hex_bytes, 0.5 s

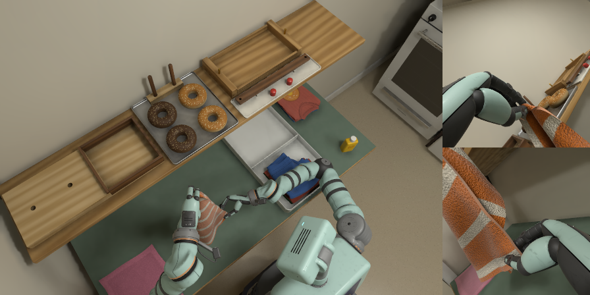R 4 1261 342, -56 29 -78, -81 0 59, 0, tips 14 34 103, 18 46 104, 3 46 104. L -76 877 297, 2 67 74, -2 74 -67, 0, tips 15 -37 103, 18 -49 106, 4 -46 104. Base. Camera 1473, -1 89 45, 100 1 0

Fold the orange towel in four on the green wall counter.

7EA7D07087B7729797FFF80380D7FD8007F48028067F480475688B7E97B77F07DDFFF800800800800800800800800800800800800
